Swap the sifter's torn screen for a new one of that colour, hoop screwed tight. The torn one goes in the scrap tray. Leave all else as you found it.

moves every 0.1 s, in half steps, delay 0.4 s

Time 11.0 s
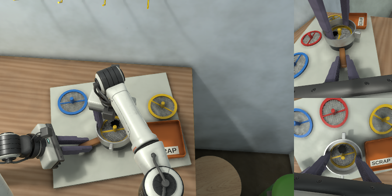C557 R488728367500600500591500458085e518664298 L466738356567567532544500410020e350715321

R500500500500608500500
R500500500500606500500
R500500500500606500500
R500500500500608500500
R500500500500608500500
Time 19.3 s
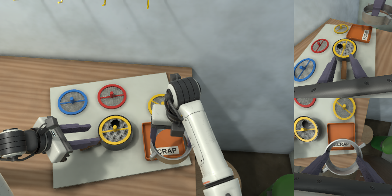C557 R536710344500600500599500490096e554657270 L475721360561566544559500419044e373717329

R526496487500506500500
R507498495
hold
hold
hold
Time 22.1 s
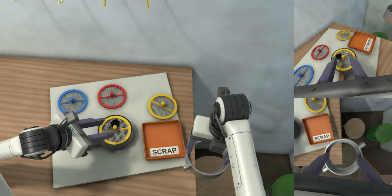C557 R556708335500600500597500476096e559657261 L483718362558566548564500423044e381716330

L519528515
L516524513
L510514508
hold
hold
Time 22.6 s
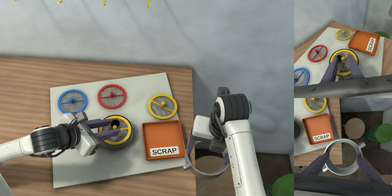C557 R556708335500600500597500476096e559657261 L488726367558566548564500423034e383717329

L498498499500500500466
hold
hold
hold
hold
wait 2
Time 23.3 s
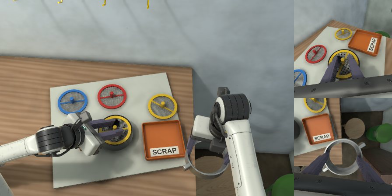C557 R556708335500600500597500476096e559657261 L489728367558566548564500423028e384717329

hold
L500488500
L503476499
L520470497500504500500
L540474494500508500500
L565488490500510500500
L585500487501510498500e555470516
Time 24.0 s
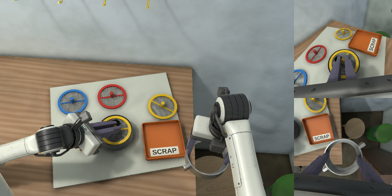C557 R556708335500600500597500476096e559657261 L489726368558566548564500423012e385716330

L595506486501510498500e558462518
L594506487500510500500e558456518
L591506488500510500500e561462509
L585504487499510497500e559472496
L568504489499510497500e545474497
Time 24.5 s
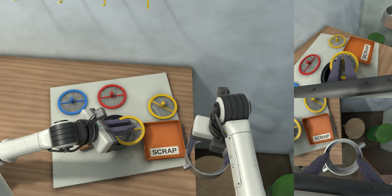C557 R556708335500600500597500476096e559657261 L506722366561566544558500419012e398709334

L548502492e529470505
L524502497e515480506
L507500499500502500500
L500500500
hold
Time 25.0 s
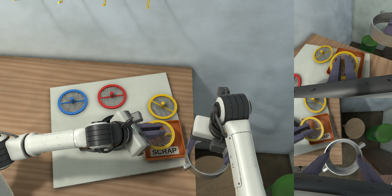C557 R556708335500600500597500476096e559656261 L528724363565566538551500414011e413700335

hold
hold
L500518500
L500536500
L500540500
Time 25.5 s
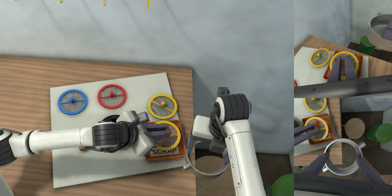C557 R556708335500600500597500476096e559657261 L530724362565566537550500413011e413699335

L498532499
L498524499
L500516500500500500532
L500508500
hold
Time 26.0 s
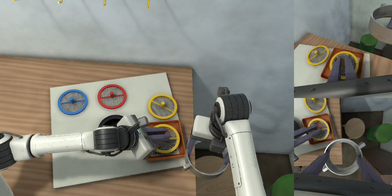C557 R556708335500600500597500476096e559657261 L530732362565566537550500413011e412702334

hold
hold
hold
hold
hold
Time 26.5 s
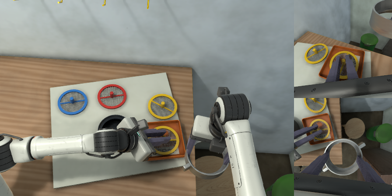C557 R556708335500600500597500476096e559657261 L530734363565566537550500413039e412703333

L498474499501498498500
L495450502501494498500
L489444519501490498500
L487452541502490496500e494464528
L485482565504490497500e486468529
L484508583503490499500
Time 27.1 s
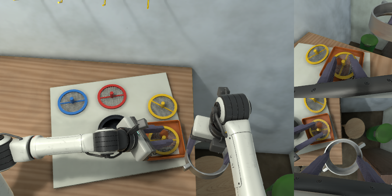C557 R556708335500600500597500476096e559657261 L529729363565565539552500414043e412701334

L484520583501492498500
L484518580502492496500
L488514564501492498500
L492510544501494498500
L497506521
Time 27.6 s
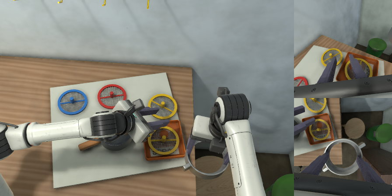C557 R556708335500600500597500476096e559657261 L525725380562563546559500420043e410696339

hold
hold
hold
hold
hold
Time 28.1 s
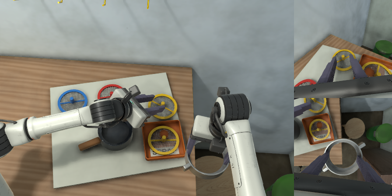C557 R556708335500600500597500476096e559657261 L523728391561562549563500422043e409695339

L508512507500500500490
L517524514
L523528517
L523526517
L519524515
L517522514
L511512508
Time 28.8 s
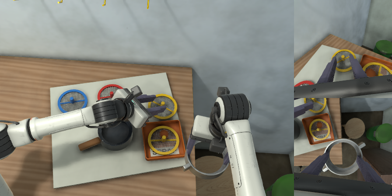C557 R556708335500600500597500476096e559657261 L526731393561562549563500422034e414695338

hold
hold
L497500501500500500466
hold
hold
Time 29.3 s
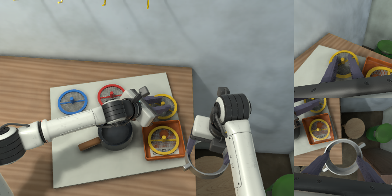C557 R556708335500600500597500476096e559657261 L530737396561562549563500422033e419693335

hold
hold
hold
hold
hold
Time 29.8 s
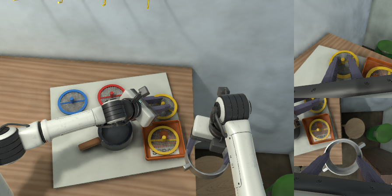C557 R556708335500600500597500476096e559657261 L530737396561562549563500422012e419693335

L500472500
L496444498
L483432486
L462438474500498500500
L441462461
L426488448
L417502443
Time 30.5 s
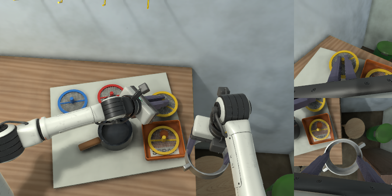C557 R556708335500600500597500476096e559657261 L529729396561562549563500422011e416691338

L417504443
L417504443499498502500
L417504443
L426504448
L437506457
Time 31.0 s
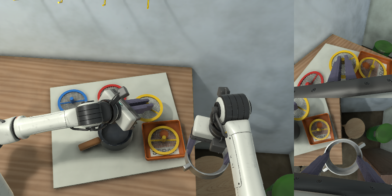C557 R556708335500600500597500476096e559657261 L511722383561562550563500423011e395699342

L457512470
L477518483
L490514492
hold
hold
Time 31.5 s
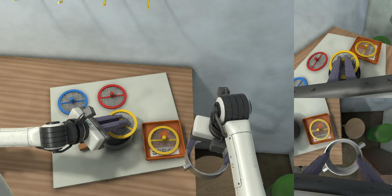C557 R556708335500600500597500476096e559657261 L491723369560562550564500423011e378704340

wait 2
L500502500
L500506500
L500508500
L500510500
L500512500
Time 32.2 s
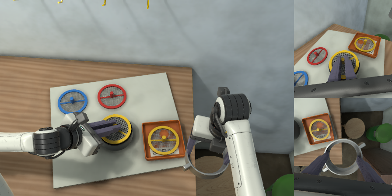C557 R556708335500600500597500476096e559657261 L489725368560562550564500423011e377705340

L498510499
hold
hold
hold
L500502500500500500533
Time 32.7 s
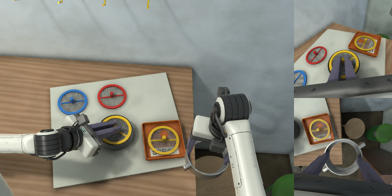C557 R556708335500600500597500476096e559657261 L489728368560562550564500423011e376706339

hold
hold
hold
hold
hold
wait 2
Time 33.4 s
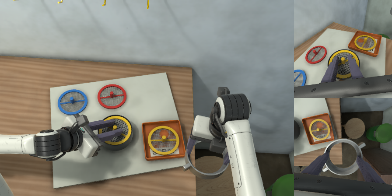C557 R556708335500600500597500476096e559657261 L489728367560562550564500423044e376706339

hold
R475500512500496500500 L491474491499506502504
R447504526500490500500 L478454481498512504500
R426506535500484500500 L451466473498516504500
R417506539500482500500 L430490466498520504500
R411506542500482500500 L420510463495522504500
R411506542500482500500 L421520466495520504500e396470482
R411508542500480500500 L436520472498516504500
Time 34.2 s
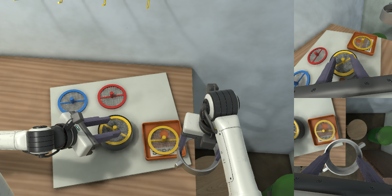C557 R546709340500600500599500483096e556657267 L484722364563564545558501419048e370702341

R411508542500480500500 L452514479498510504500
R411508542502482501500 L476506489499506502500
R412506541502482501500
R413506542500480500500 L500500500
R412506543500480500500 L500500500
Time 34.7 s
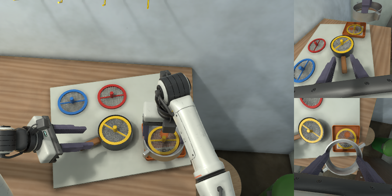C557 R521711351500600499600500501096e544657281 L465725355567567533544500410048e346696336

R413508542502482501500
R421510536503484499500
R445520525501490498500
R472526514500494500500
R490518506
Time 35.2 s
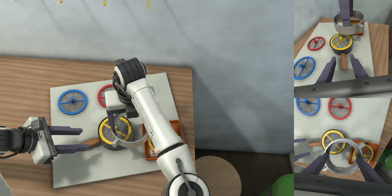C557 R496714363500600499598500519096e525657295 L464725355567567532543500410048e345695336

hold
R500500500502500501500
hold
hold
hold
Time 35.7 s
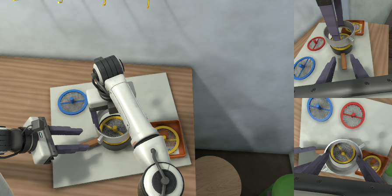C557 R488718366500600500597500525096e518659298 L464725355567567532543500410048e345695336

R500508500 L505520503
R500520500 L511538506
R500528500 L509542505
R500524500 L505538503
R500512500 L501534503
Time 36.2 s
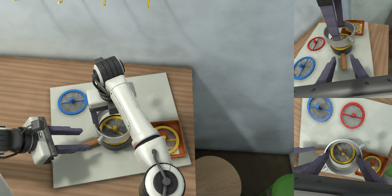C557 R488719366500600500597500525096e518659298 L464727355567567532543500410048e345696335

L500530500500502500500
L500518500
L500504500500500500500
hold
L500500500500500500460
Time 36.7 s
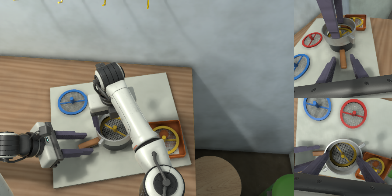C557 R488724367500600500597500525096e518662298 L466737356567567532542500409048e346700333

L500500500500500500460
L498500499500500500460
hold
L500500500500500500462
R500500500
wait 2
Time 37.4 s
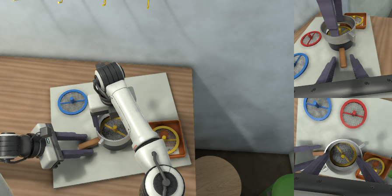C557 R488724367500600500597500525096e518662298 L466738356567567532542500409027e346700332

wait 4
R500502500
R500506500
R500508500
R500508500
R501510498
R501510498
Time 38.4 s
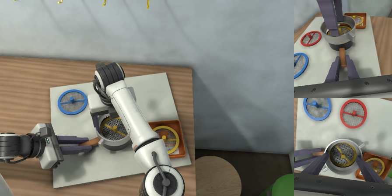C557 R488725367500600500597500525096e518662298 L466738356567567532543500410020e346700332

hold
hold
R500502500500514500500
R500502500500530500500
R500502500500548500500
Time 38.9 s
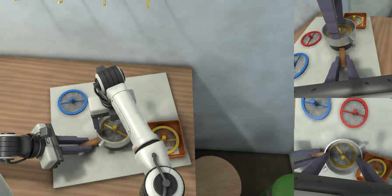C557 R488727366500600500597500525096e518663298 L466738356567567532543500410020e346700332

R500502500500566500500
R500502500500586500500
R500504500500598500500
R502504501500604500500
R502502501500606500500
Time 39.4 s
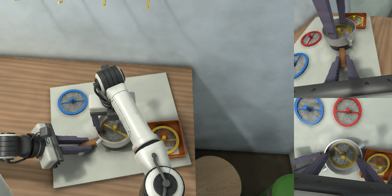C557 R488728366500600500600500503096e518664298 L466738356567567532543500410020e346700332

R502504501500604500500
R502504501500604500500
R502504501500606500500
R502504501500606500500
R502504501500604500500
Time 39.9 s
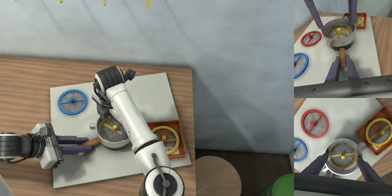C557 R488728366500600500555500417096e518664298 L466738356567567532543500410020e346700333

R501504498500604500500
R501504498500604500500
R500504500500606500500e497510501
R500504500500606500500
R500504500500604500500
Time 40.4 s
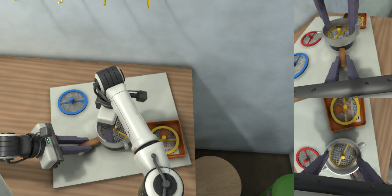C557 R488728367500600500468500405096e518665298 L466738356567567532543500410020e346700332

R500504500500604500500
R500504500500604500500
R500504500500604500500
R500504500500604500500
R500504500500606500500
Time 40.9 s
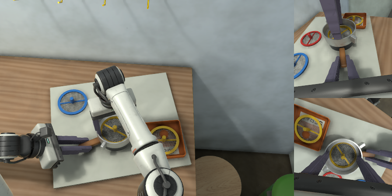C557 R488728367500600500401500486096e518666298 L466738356567567532543500409020e346700332

R500504500500606500500e498512499
R498502499500604500500
R498502499500604500500
R497504501500604500500
R499504502500604500500
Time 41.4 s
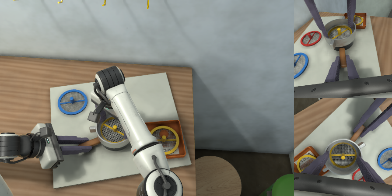C557 R488728366500600500436500577096e517668298 L466738356567567532543500409020e346700333

R499502502500604500500
R499502502500602500500
R499502502500582500500
R499502502500558500500
R499502502500532500500
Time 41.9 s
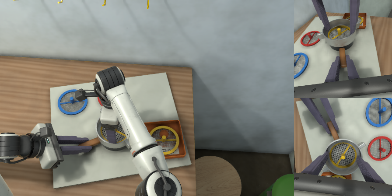C557 R488728366500600500530500595096e517670298 L466738356567567532543500410020e346700333

hold
hold
R499502502500500500490
hold
hold
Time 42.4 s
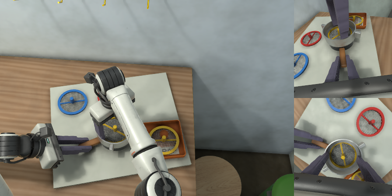C557 R488728366500600500577500564096e517671298 L466738356567567532543500410020e346700333

R500502500500498500500
hold
R500500500
hold
hold
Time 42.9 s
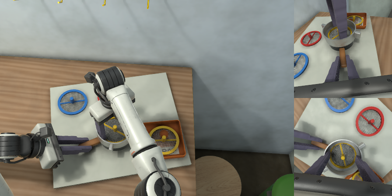C557 R488729367500600500577500564086e517671298 L466738356567567532543500410020e346700333

R500500500500474500500
R500500500500444500500
R500500500500420500500
R500498500500402500500
R500498500500394500500
R502500501500392500500e501500498
R502500501500394500500
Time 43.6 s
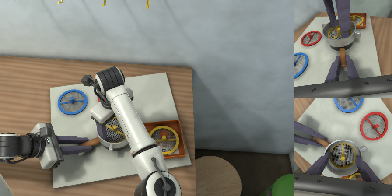C557 R488729366500600500562500579086e517670298 L466738356567567532543500410020e346700333

R500500500500394500500
R500498500500392500500
R500500500500392500500
R500500500502394501500
R500500500500394500500
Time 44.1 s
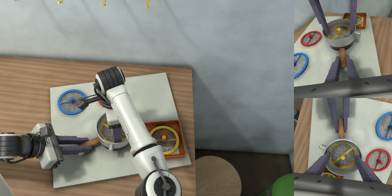C557 R488729367500600500459500591086e517669298 L466738356567567531543500409020e346700333

R500500500500394500500
R498500499500392500500
R500500500500392500500
R500500500499394502500
R500500500499394502500
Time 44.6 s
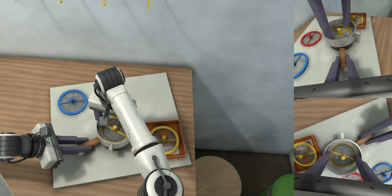C557 R488729367500600500401500511086e518667298 L466738356567567532543500410020e346700333

R500500500500394500500
R500500500500394500500
R500498500500392500500
R500498500500392500500
R500500500500394500500
